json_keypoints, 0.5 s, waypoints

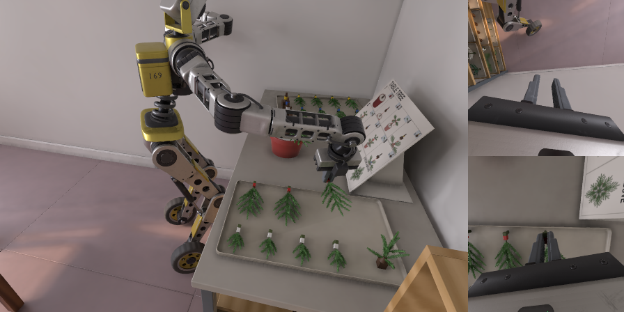R 373 -579 867, 13 30 -94, 96 -27 5, 8. L 76 512 1014, -14 -12 -98, -67 74 0, 25. Base. Camera -100 -1097 1376, 26 79 -56, 95 -31 1
{"right": {"points": [357.3, -615.3, 980.7, 359.8, -575.2, 866.7, 386.9, -582.9, 868.1]}, "left": {"points": [92.4, 526.2, 1132.3, 60.9, 529.0, 1014.4, 91.1, 495.3, 1014.2]}, "base": [0.0, 0.0, 0.000]}

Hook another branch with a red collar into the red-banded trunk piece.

{"right": {"points": [361.0, -575.6, 1023.7, 368.4, -550.4, 906.2, 386.2, -542.3, 910.7]}, "left": {"points": [92.5, 526.2, 1132.3, 61.1, 528.9, 1014.4, 91.3, 495.3, 1014.2]}}
